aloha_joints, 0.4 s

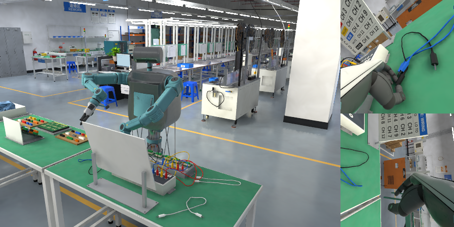R joints 99 32 -105 105 40 -74 45, 563 -157 262, 28 -50 -82, 87 50 0, 14, tips 15 26 124, 15 67 125, 6 44 74. L joints 68 7 -115 84 33 -85 133, 432 55 -3, 0 0 -100, -83 -55 0, 3, tips 17 -33 107, 19 -58 109, 6 -44 75. Torso joints 380. Base. Camera 1637 1279 832, -79 -54 -28, -57 82 1
[1.184, 0.118, -2.011, 1.472, 0.577, -1.491, 2.317, 0.03, 0.017, -0.033, 0.107, 0.019, -0.058, 0.109, 0.006, -0.044, 0.075, 1.725, 0.550, -1.831, 1.838, 0.698, -1.300, 0.778, 0.15, 0.015, 0.026, 0.124, 0.015, 0.067, 0.125, 0.006, 0.044, 0.074, 0.380, 0.000, 0.000, 0.000]

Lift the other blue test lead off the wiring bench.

[1.183, 0.118, -2.011, 1.471, 0.577, -1.490, 2.317, 0.00, 0.019, -0.043, 0.102, 0.021, -0.048, 0.103, 0.007, -0.044, 0.069, 1.725, 0.550, -1.831, 1.837, 0.698, -1.299, 0.778, 0.15, 0.015, 0.026, 0.124, 0.015, 0.068, 0.125, 0.006, 0.044, 0.075, 0.380, 0.000, 0.000, 0.000]
